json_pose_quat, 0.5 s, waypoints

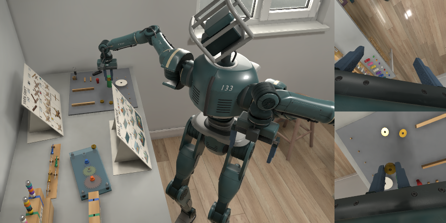R -32 -741 931, 0 0 -100, 65 -76 0, 23. L 359 261 1248, 0 0 -100, -4 100 0, 110. Base. Camera 1055 415 1932, -65 -43 -63, -57 82 2
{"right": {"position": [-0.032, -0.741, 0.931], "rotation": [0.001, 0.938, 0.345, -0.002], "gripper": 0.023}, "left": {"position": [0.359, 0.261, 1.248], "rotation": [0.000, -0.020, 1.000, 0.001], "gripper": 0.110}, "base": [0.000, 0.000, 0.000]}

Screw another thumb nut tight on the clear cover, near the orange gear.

{"right": {"position": [0.148, -0.672, 0.948], "rotation": [0.001, 0.827, 0.562, -0.002], "gripper": 0.000}, "left": {"position": [0.358, 0.260, 1.249]}}
